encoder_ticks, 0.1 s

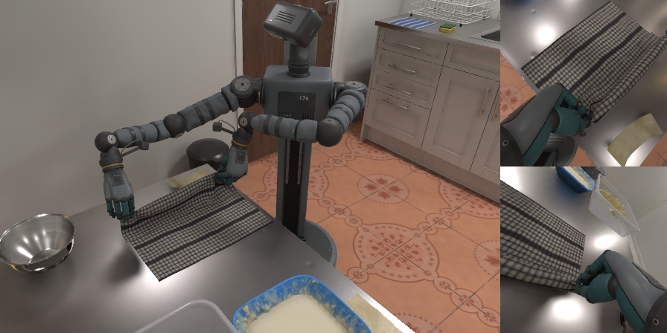R joints 56 55 -16 46 76 -85 -60, 503 -467 70, 2 -1 -100, 83 56 1, 0, tips 16 36 125, 21 50 126, 4 51 126, -12 47 122, -28 49 109. L joints 89 -14 -93 97 70 -76 150, 280 -240 73, -30 -59 -75, -77 -31 55, 0, tips 13 -39 125, 25 -45 124, 3 -51 126, -12 -47 122, -28 -49 109. Torso joints 558. Camera 1356 23 832, -83 -12 -55, -14 99 -1
2681,2673,1865,2570,2918,1086,1365,0,16,36,125,21,50,126,4,51,126,-12,47,122,-28,49,109,3064,1893,987,3154,2843,1180,3759,0,13,-39,125,25,-45,124,3,-51,126,-12,-47,122,-28,-49,109,558

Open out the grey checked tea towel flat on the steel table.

2645,2682,1877,2538,2935,1101,1312,0,18,63,114,19,35,119,5,44,122,-12,48,122,-28,50,109,2946,1881,1001,3139,2746,1158,3734,0,18,-64,115,20,-36,119,4,-44,122,-12,-48,122,-28,-50,109,560
